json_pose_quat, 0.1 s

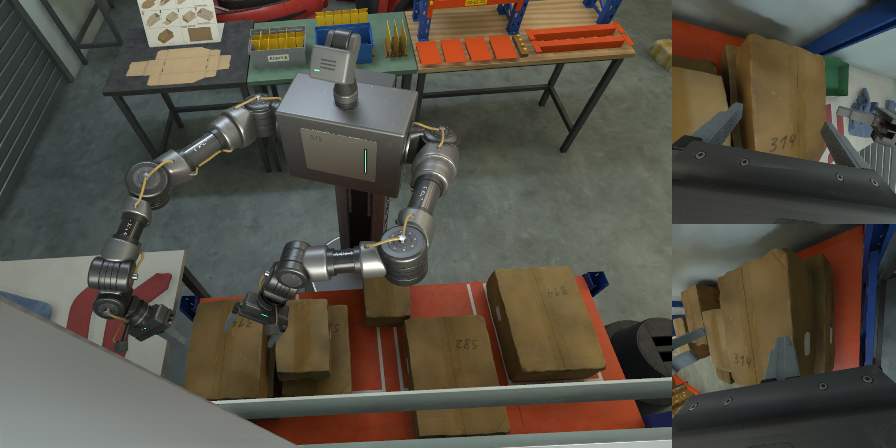R 703 -275 284, 9 57 -82, 42 -76 -49, 0. L 638 -92 314, 50 -39 -77, 6 -87 48, 110. Base. Camera 852 271 1318, -50 -21 -84, -30 95 -6
{"right": {"position": [0.703, -0.275, 0.284], "rotation": [0.284, -0.933, -0.195, -0.106], "gripper": 0.000}, "left": {"position": [0.638, -0.092, 0.314], "rotation": [0.233, 0.936, 0.094, 0.246], "gripper": 0.110}, "base": [0.000, 0.000, 0.000]}

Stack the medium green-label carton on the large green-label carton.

{"right": {"position": [0.718, -0.291, 0.282], "rotation": [0.286, -0.928, -0.215, -0.100]}, "left": {"position": [0.633, -0.111, 0.319], "rotation": [0.236, 0.932, 0.117, 0.249]}}
